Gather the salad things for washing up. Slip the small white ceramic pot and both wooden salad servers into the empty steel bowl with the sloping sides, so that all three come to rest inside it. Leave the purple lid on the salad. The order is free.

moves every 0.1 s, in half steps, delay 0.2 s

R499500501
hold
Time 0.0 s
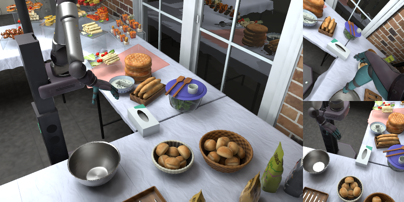C535 R439698530500600500585500552096t515488623i521606624m504606625r487607622l472604602e399585572

Ri501500500r500489501l500498501
Ri502500500m501500500r500458494l502476507
Rm502500500r502436467l506446496
Rm502500500r503447447l507438468
Ri501500500r502475452l504460454
hold
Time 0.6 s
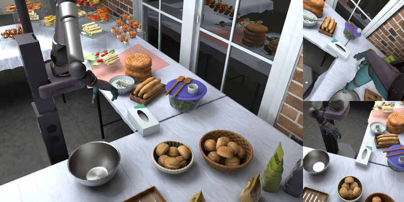C535 R439698530500600500585500552096t515488623i522605624m504606625r487579621l473591608e399585572

Rl501500485
Rt500501500i500499500m500499500r500500498l501500494
R512500508500502500500t500512501i500492501m500488500l501500496
R532504520500504500500
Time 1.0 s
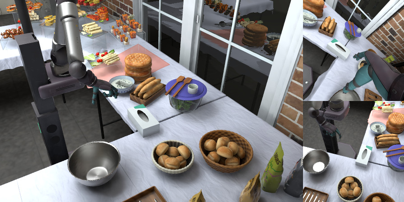C535 R439698530500600500585500552096t515488623i524605624m506606625r490540567l478539564e399585572

R559508538500508500500t500507501i500493501m500495500
R584512556500512500500i500498500m501500500
R600514569499514499500t500506501i500495500m500497500r500501498l500500499
R608516575499514499500t500501500i501500500m501500500r500500499l501500500
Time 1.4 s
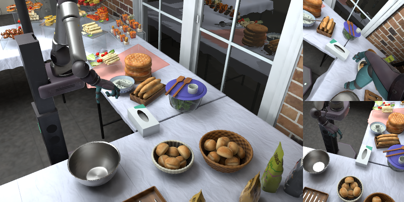C535 R444698533500600500586500550083t515499624i524597625m506596625r490540567l479539560e400585573

R608516575500516500500t500505500i500499500m500498500r500500499l500500499
R611516575500516500500t500498500r500500501l500500501
R610516576500516500500t500498500
R610516576499516499500e536514519
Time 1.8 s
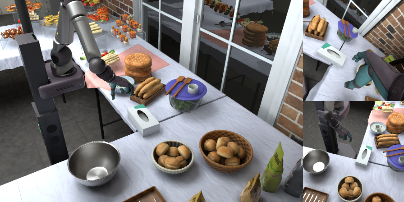C535 R459701543500600500590500544079t515501625i524595626m507595625r490540565l479539559e404585578

R610516576500514497500
R611516575500514497500
R611516575500516497500
R611514575499516499500
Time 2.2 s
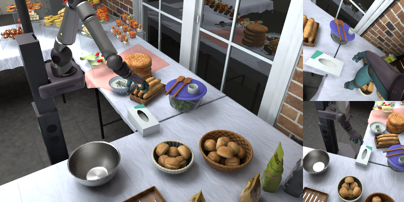C535 R481704558499600500594501534080t515499625i524595626m507595625r490540566l478539560e410587582

R610514576500516500500
R610514573500514500500
R610516573500516497500
R610516573500516497500e559550560
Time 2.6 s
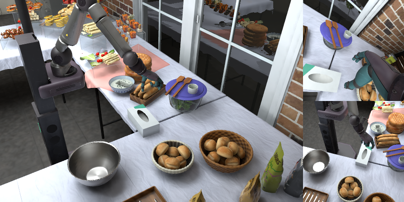C535 R501707571499600500597501525081t515499625i524595626m507595625r490540566l478539560e420592588

R608516575500516497500e559556568
R608514575499514499500e559566577
R610516573499514499500e557576583
R610516573500514500500e555588585
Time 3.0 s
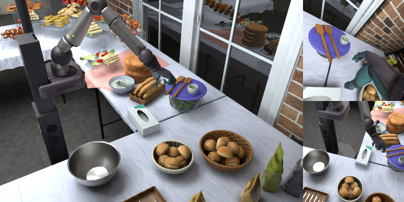C535 R520710584500600500599500516081t515499625i524595626m507595625r490540566l478539560e431601599

R610518573501514499500e553598579
R610520573500512497500e550608570
R606524572500510497500e550614555
R601526570499508499500e549620536
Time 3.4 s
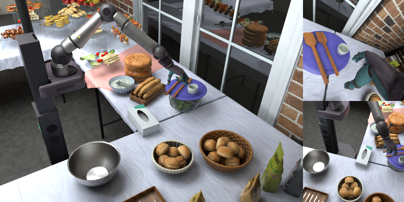C535 R537713596499600500600501509081t515499625i524595626m507595625r490540566l478539560e441616614

R588524561
R567520547
R542512529
R521504514
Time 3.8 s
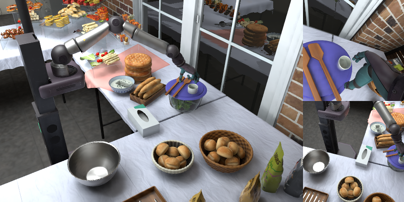C535 R558718610499600499600501503081t515499625i524595626m507595625r490540566l478539560e449636621

hold
hold
hold
hold
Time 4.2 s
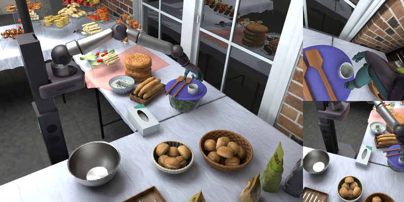C535 R564720614500600499600500502081t515499625i524595626m507595625r490540566l478539560e452643621

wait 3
R496498498
hold
R494496500
hold
hold
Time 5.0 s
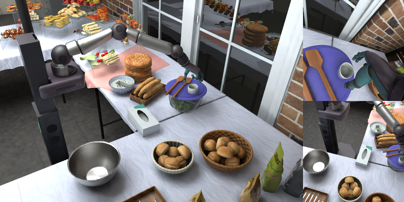C535 R564719613500600499600500502081t515499625i524595626m507595625r490540566l478539560e452643621

hold
R499502499
R507516499
R514534501
R514550501
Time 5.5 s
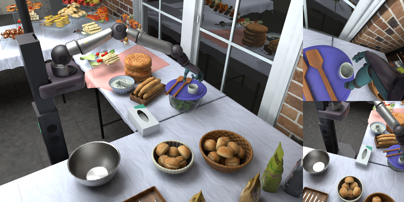C535 R564720614500600499600500502081t515499625i524595626m507595625r490540566l478539560e452643621

R507558502t500503500i500496500m500495500
R501558501
R499552501i500496500m500495500
R499534499t500503500i500496500m500496500
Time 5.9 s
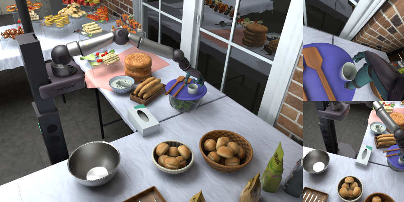C535 R566728614500600499600500502077t515501625i523593626m507592625r490540566l478539560e454650620

hold
Rt500503500
Ri500495500m500495500
Rt500503500m500495500
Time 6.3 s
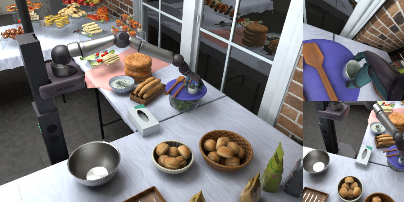C535 R566734614500600499600500502069t515504625i523588625m506588625r490540566l478539560e455654619

R497498500i500495500m500495500
Rt500503500i500495500m500495500
Rt500503500i500495500m500495500
R497498500t500499500i501500500m500499500
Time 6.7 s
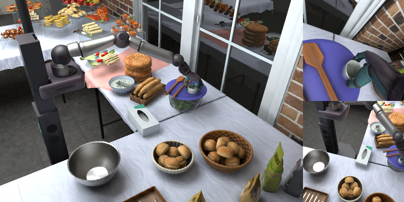C535 R566734614500600499600500502061t515506625i523583626m506582626r490540566l478539560e455654619

Rt500504500i500499500m500499500r500500499l501500499
Rt500510500i500498500m500497499r500500497l501500497
R496494498t500512500i499495500m500495499
R493474495r500500497l501500497
R490452492t501511499i499493499m500493498r500500497l501500497
R489436491
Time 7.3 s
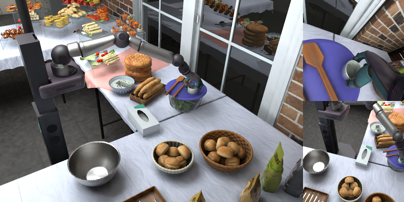C535 R566734614500600499600500502059t515508625i524582626m506581625r490540564l479539558e455654619

R488438489m500494499r500500497l500500498
R490456492r500500497l500500498
R494478497
Rm500497500r500501497l500501498
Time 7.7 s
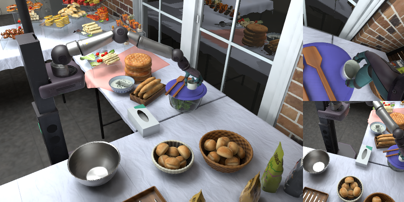C535 R564724612500600499600500502057t515508624i523581625m506579625r490540561l479539555e453647620

hold
hold
R480496483501504501500t500511500i500493500r500501499l500501499e494476497
R461494466503508500500
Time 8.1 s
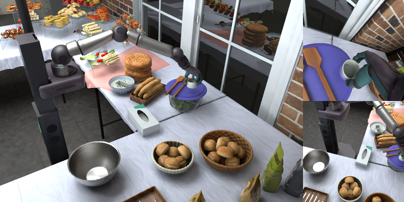C535 R564723612500600499600500502057t515508624i524582625m506579625r490541557l479540552e453646621

R435492440501514499500
R416494425501520499500r499501499l500501499
R405496413501524499500
R401498409500528500500e466424493
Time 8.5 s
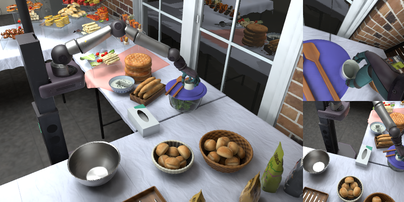C535 R557722605500600500600500497057t515508625i524582626m506579625r490541557l478541552e450638621

R400500407500530500500
R398500409500532500500
R397502407501534499500
R397502407501536499500e473446470
